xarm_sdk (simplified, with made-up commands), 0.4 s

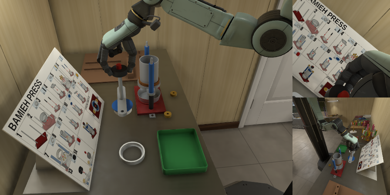R 676 -97 1011, -1 0 -100, 97 26 0, 45, tips 20 22 148, 31 87 150, 8 86 150, -13 51 68. Camera 483 564 1408, 12 -79 -61, -99 -14 -1
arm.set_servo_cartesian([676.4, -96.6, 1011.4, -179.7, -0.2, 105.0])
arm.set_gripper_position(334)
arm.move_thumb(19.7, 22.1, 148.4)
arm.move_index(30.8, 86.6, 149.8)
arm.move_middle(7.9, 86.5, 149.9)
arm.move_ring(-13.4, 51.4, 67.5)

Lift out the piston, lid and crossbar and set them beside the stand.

arm.set_servo_cartesian([677.0, -88.9, 972.9, -180.1, -0.2, 105.0])
arm.set_gripper_position(223)
arm.move_thumb(21.6, 47.4, 142.5)
arm.move_index(29.3, 73.4, 146.8)
arm.move_middle(7.6, 74.3, 146.3)
arm.move_ring(-13.4, 50.6, 68.0)
